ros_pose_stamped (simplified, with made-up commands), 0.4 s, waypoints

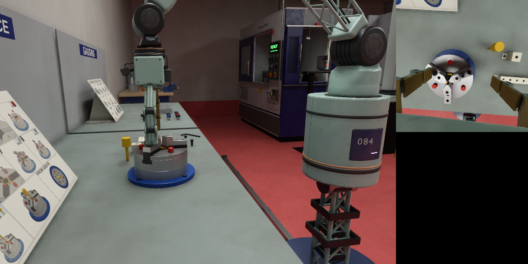R 155 -768 110, 0 0 -100, -100 6 0, 176. Camera 978 -755 307, -96 15 -22, 15 99 -1
pose: {position: {x: 0.1549, y: -0.7679, z: 0.1096}, orientation: {x: -0.687, y: 0.727, z: 0.001, w: 0.002}}
gripper: {position: 0.1760}

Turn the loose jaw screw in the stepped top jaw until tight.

pose: {position: {x: 0.1407, y: -0.7823, z: 0.1092}, orientation: {x: -0.708, y: 0.707, z: 0.001, w: 0.001}}
